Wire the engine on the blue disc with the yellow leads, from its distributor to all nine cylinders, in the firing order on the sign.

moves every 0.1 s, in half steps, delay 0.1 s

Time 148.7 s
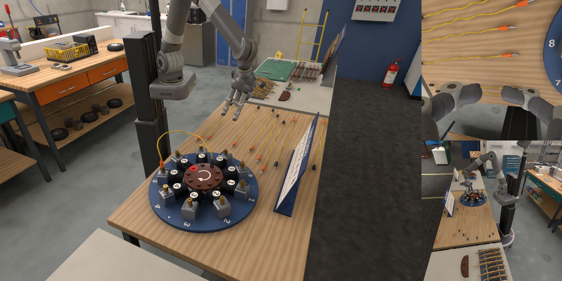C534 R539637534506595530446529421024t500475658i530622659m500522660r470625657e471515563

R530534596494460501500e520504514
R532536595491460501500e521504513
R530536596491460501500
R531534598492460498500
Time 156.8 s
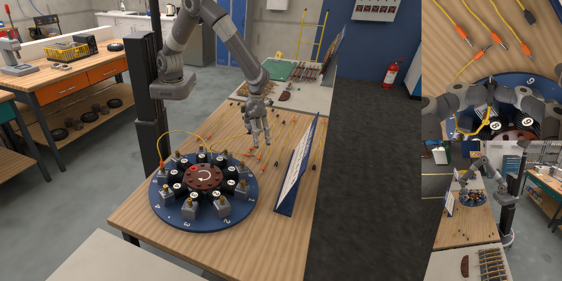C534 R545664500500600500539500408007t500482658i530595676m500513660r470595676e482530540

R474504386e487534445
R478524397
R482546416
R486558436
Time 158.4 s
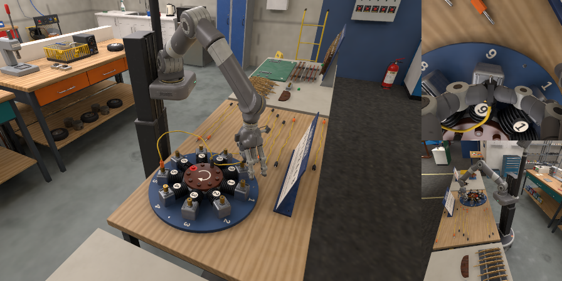C534 R538680470500600500538500408007t500483657i530595676m500513660r470595676e483547522

R498522501
R497526499
R495524499
R493520500
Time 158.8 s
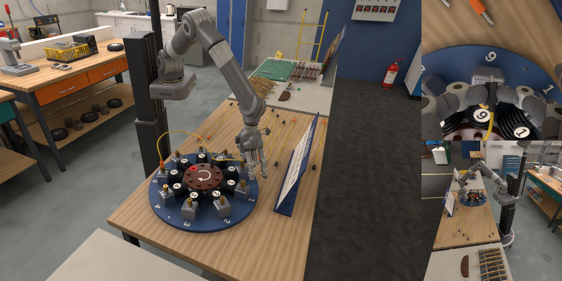C534 R538684470500600500538500408009t500483657i530595676m500515661r470595676e484549521

hold
R496504500500500500500
hold
hold
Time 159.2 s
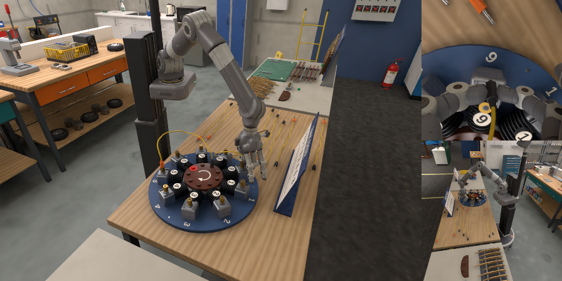C534 R538685470500600500539500408009t500483657i530595676m500515661r470595676e484550521

R495500499t500505499i500499500m500487493r500499501
hold
hold
hold
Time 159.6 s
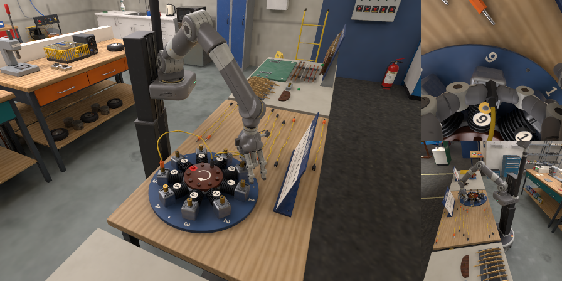C534 R538685470500600500539500408009t500482657i530594676m500515661r470595677e484550521

Rt500511495i500505498m500478486r500505498
Rt500519489i500506497m500467475r500506497
R496500500t500523485i500504498m500462468r500503498
R501496502t500523485i500499500m500462468r500499500
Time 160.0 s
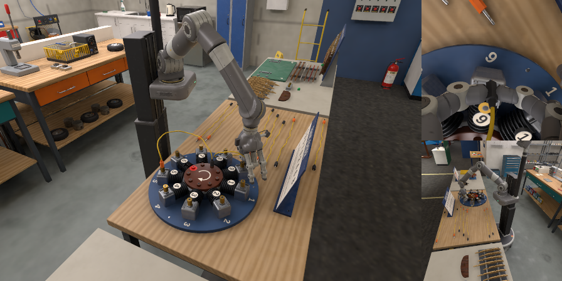C534 R538685470500600500539500408008t500483657i530599674m500515660r470599674e484550521

R505486504i500497502r500497501
R506456503i500497502r500497501
R506428503
R504414502
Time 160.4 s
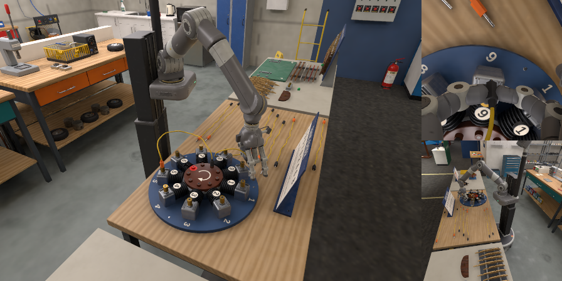C534 R539676471500600500538500408008t500483657i530596676m500514660r470595676e483545524

R501412502e478462522
R499412498501502502500e478464522
R490414494499506503500e482466524
R470426487499518505500
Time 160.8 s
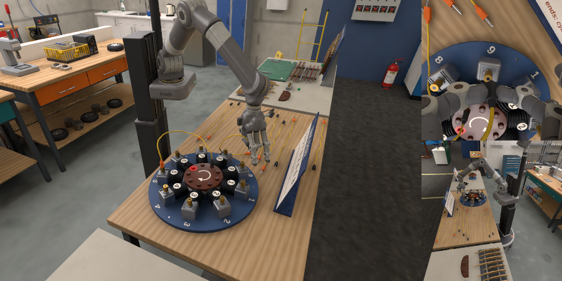C534 R538656471500600499536499407008t500483657i530596676m500514660r470595676e478536530

R447444480495530507500
R430472471494538510500
R421498471496542514500
R426526476496536516500
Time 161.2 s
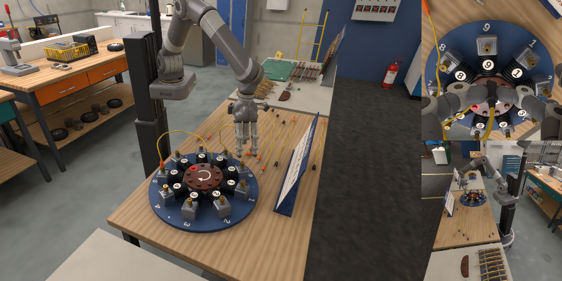C534 R524649465492600497510498400008t500483657i530596676m500514660r470595676e475532534

R435546480497528518500
R450562489498516517500
R461572497500506516500
R467576503499502514500
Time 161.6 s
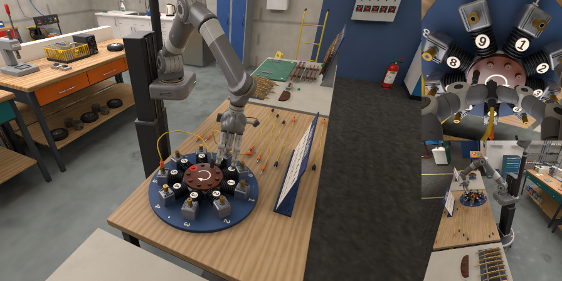C534 R512662462479598498496497400008t500483657i530596676m500514660r470595676e480537530

R471574503499500514500
R475570501500500512500e523538475
R482562501501500509500e517536477
R488542500
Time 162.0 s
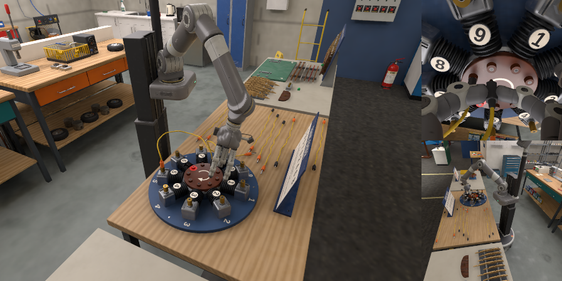C534 R506678463470596498495497400008t500483657i530596676m500514660r470595676e485545525

R497522502
R499508503
Ri500499500m500462467r500499501
R500500500
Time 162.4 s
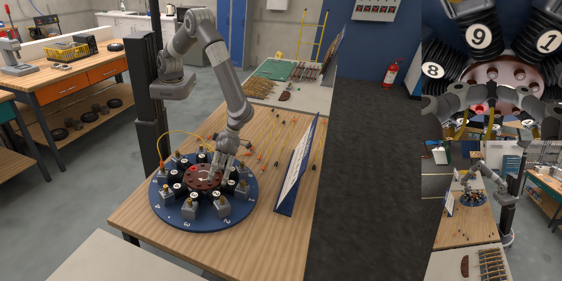C534 R505681463470595498496496400008t500483657i530595676m500514660r470595676e486547524

hold
R500500500
R502504499498500501500
R501508497
R501510497
R499512498
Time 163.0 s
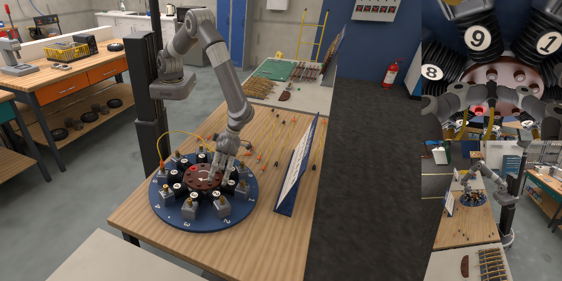C534 R506682462470595497496496400008t500483657i530594676m500514660r470594677e486548524

R500512500
R500512500
R500514500
R500516500
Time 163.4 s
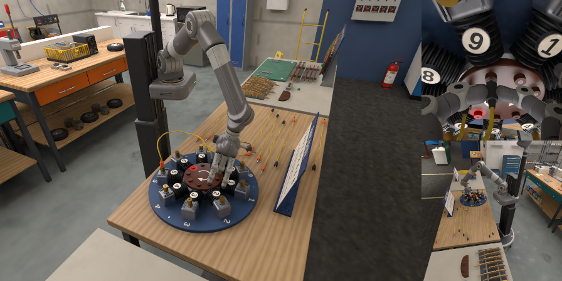C534 R505684462470595497496495400008t500483657i530595676m500514660r470594677e487549523

R500518500
R500522500
R500526500t500523484m500462470
R498524501
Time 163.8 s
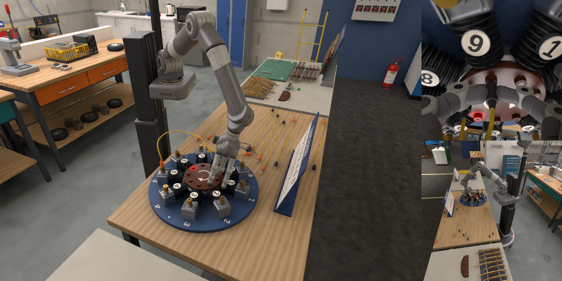C534 R506686462470595497496495400008t500483657i530595676m500514659r470594677e488551523

R498520501
R498522501
R498526501
R498526501
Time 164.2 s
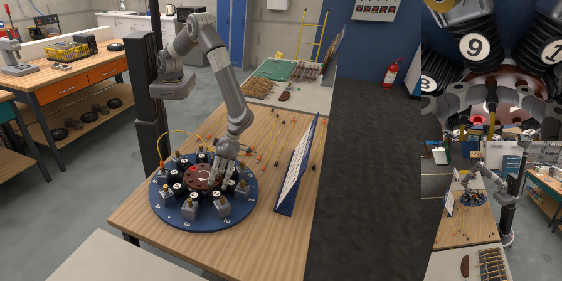C534 R506687462470595497496495400008t500483657i530595676m500514659r470594677e488551522

R498526501m500463472
R500502500
hold
R500504500
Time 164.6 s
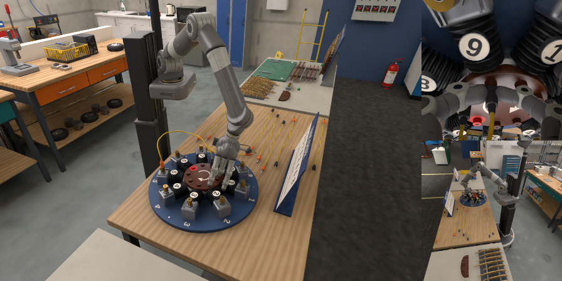C534 R506687462470595497496496400008t500483657i530595676m500514659r470594677e488551523

hold
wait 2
R500500500500500500500
hold
hold
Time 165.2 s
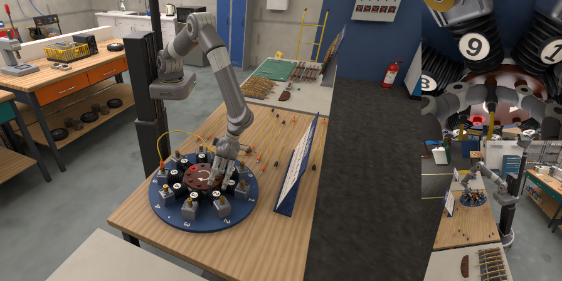C534 R506686462470595497496495400008t500483657i530595676m500514659r470594677e487551522

hold
Rt500515491m500475485
Rt500503499m500495498
Rt500499500m500501500
Rt500497500m500502500
Rt500496500m500503500
Rt500494500i500506497m500506500r500506497
Rt500485500i500516491m500516500r500517491
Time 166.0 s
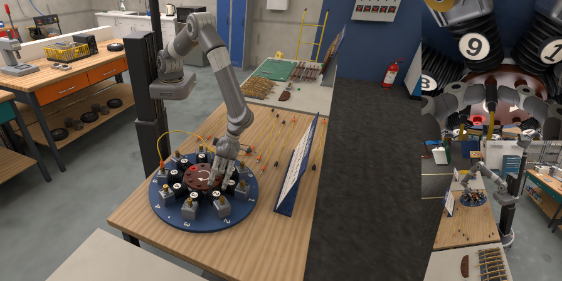C534 R506687462470595497496496400015t500479657i530595676m500517660r470594677e488551522

Rt500483504i500517491m500521507r500517491
Rt500482512i500516490m500520514r500516490
Rt500484515i500513491m500515514r500514490
Ri500512491m500514512r500512490
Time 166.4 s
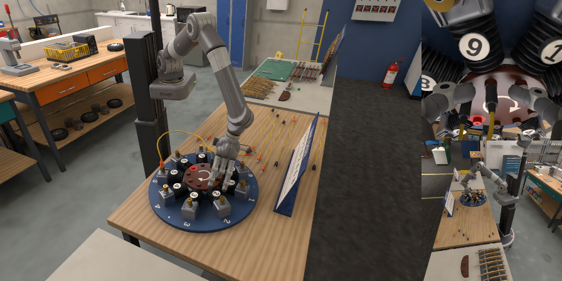C534 R506686462470595497496495400048t500461665i530613666m500532667r470613666e488550523

Ri500509493m500517509r500508493
Rm500520508r500503497
Ri500502498m500523507r500503497
Rt500500499m500526506r500503497
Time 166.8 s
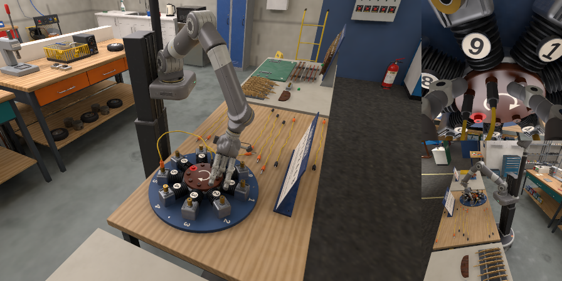C534 R506685463470595495496494400054t500454674i530624658m500532673r470620661e488549524

Rt500500498m500529505
Rt500499497m500531504r500503497
Rm500534503r500503497
R496514493t500499500m500535503r500503497
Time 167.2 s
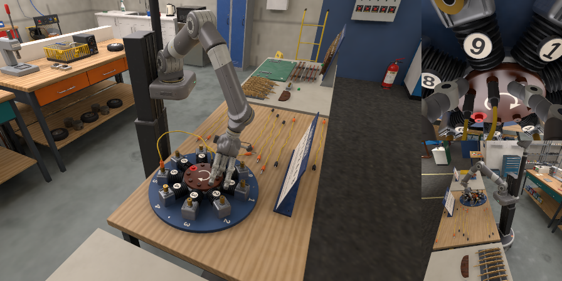C534 R506684463470595495496493400055t500455672i530624657m500533674r470617663e488549524

R500508493t500498501m500537502
R509490495508500502500t500499502m500538502r500505496
R522462494517498502500t500499501m500539500r500506495
R522440501527500498500m500532499r500505496
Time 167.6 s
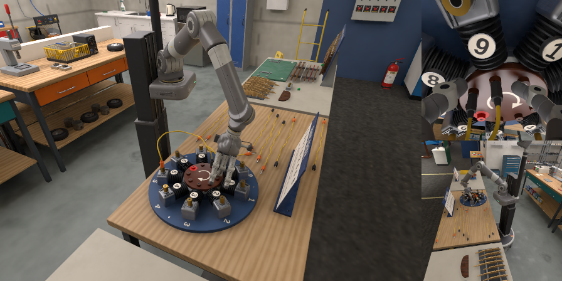C534 R508682464469595498496496400080t500453672i530624657m500556678r470617664e488549524

R503424526533502497500m500490499r500505496
R480418546532500495500m500475499r500505496
R459430556528500496500m500475499r500505496
R443442561523502496500m500486499
